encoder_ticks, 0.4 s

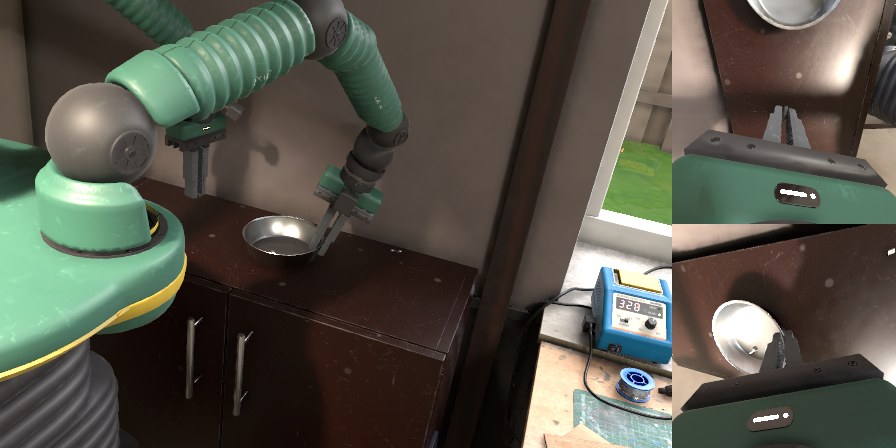R joints 17 66 6 69 14 56 -39, 566 -240 30, -9 33 -94, 24 -91 -35, 7. L joints 1 60 33 80 -36 51 -58, 551 22 70, 0 -1 -100, -98 18 0, 10. Torso joints 675. Base. Camera -467 -678 651, 83 33 -45, 42 -90 11
2246,2796,2119,2836,2211,2684,1608,7,2059,2725,2418,2961,1636,2624,1385,10,675,0,0,2048

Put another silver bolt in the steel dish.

2245,2795,2118,2838,2211,2682,1608,5,2023,2773,2464,2888,1667,2616,1359,7,675,0,0,2048
